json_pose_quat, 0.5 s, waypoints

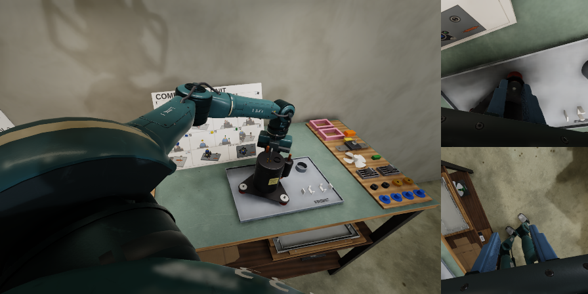R 366 -329 278, -1 0 -100, -57 -82 1, 48. L 543 299 49, -15 -9 -98, 49 -87 0, 23. Base. Head 48 41. Camera 85 63 554, 50 56 -66, 75 -67 0
{"right": {"position": [0.366, -0.329, 0.278], "rotation": [0.002, 0.954, -0.301, -0.004], "gripper": 0.048}, "left": {"position": [0.543, 0.299, 0.049], "rotation": [0.022, 0.963, 0.255, -0.086], "gripper": 0.023}, "base": [0.000, 0.000, 0.000], "head": [0.843, 0.721]}

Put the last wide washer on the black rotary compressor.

{"left": {"position": [0.543, 0.300, 0.044], "gripper": 0.038}}
